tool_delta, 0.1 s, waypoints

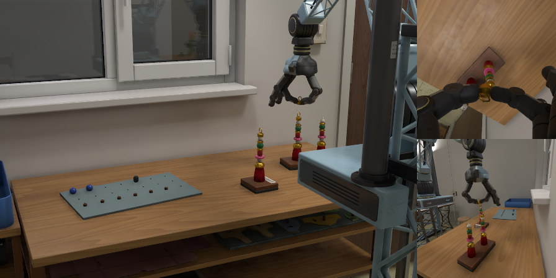R 328 380 1909, -1 100 -1, -84 -1 54, 13, tips 0 -21 157, 30 94 176, 0 15 159, -30 95 176. Base. Camera 629, 0 26 97, 100 0 0

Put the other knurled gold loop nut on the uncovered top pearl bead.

R414460509500499496487t500504498i500500500m500494497r500500500 B500500500
